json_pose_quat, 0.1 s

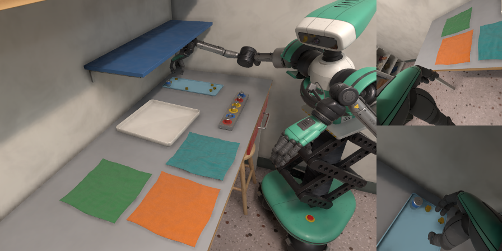R 608 -696 86, 1 0 -100, 74 -67 1, 44, tips 15 17 124, 24 76 125, 7 76 125, -10 40 66, -21 39 59. L 472 365 223, 0 0 -100, -100 0 0, 96, tips 15 12 123, 21 -106 124, 4 -106 125, -12 -107 122, -28 -104 102. Base. Camera 895 893 760, -17 -81 -56, -97 24 -5
{"right": {"position": [0.608, -0.696, 0.086], "rotation": [0.004, 0.914, 0.407, 0.004], "gripper": 0.044, "thumb": [0.015, 0.017, 0.124], "index": [0.024, 0.076, 0.125], "middle": [0.007, 0.076, 0.125], "ring": [-0.010, 0.040, 0.066], "little": [-0.021, 0.039, 0.059]}, "left": {"position": [0.472, 0.365, 0.223], "rotation": [0.001, 0.707, -0.707, 0.000], "gripper": 0.096, "thumb": [0.015, 0.012, 0.123], "index": [0.021, -0.106, 0.124], "middle": [0.004, -0.106, 0.125], "ring": [-0.012, -0.107, 0.122], "little": [-0.028, -0.104, 0.102]}, "base": [0.000, 0.000, 0.000]}

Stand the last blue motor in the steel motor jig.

{"right": {"thumb": [0.015, 0.018, 0.124], "middle": [0.007, 0.076, 0.126]}, "left": {"position": [0.473, 0.365, 0.223]}, "base": [-0.007, -0.037, 0.079]}
